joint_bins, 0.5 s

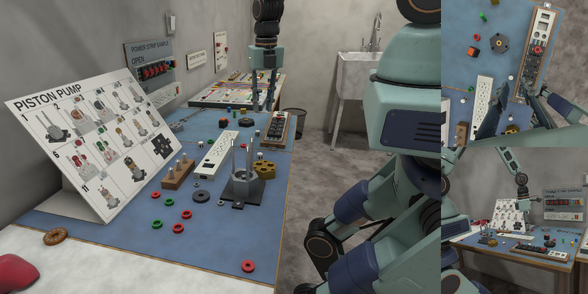R joints 20 32 -14 123 15 23 9, 375 -227 111, 3 -5 -100, -82 -57 0, 31. Torso joints 362. Base. Camera 158 589 368, 37 -82 -44, -92 -40 -3

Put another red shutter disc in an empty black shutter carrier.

109 130 148 130 112 128 107 58 128 128 128 128
